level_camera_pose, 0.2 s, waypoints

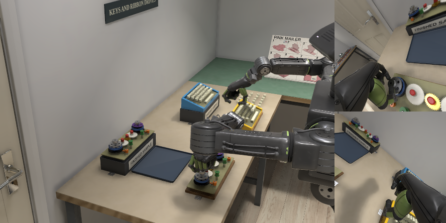R 310 687 1596, 0 100 1, -92 -1 40, 18, tips 17 24 107, 17 71 108, 6 44 74, -10 40 66, -22 39 59. L 132 790 1197, -2 100 -2, 93 2 37, 10, tips 17 -29 107, 18 -63 109, 6 -45 63, -10 -42 56, -22 -42 51. Base. Camera 1687, 0 41 91, 100 0 0
R578672649500600501408499540018t500500500i500500500m500500500r500500500l500500500 L533698549498600498593502537010t500500500i500500500m500500500r500500500l500500500 B500500500

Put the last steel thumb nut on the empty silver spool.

R578672649500600501408499540019t499500500 L533699549498600499595502532000t499495497i502508496r500499500
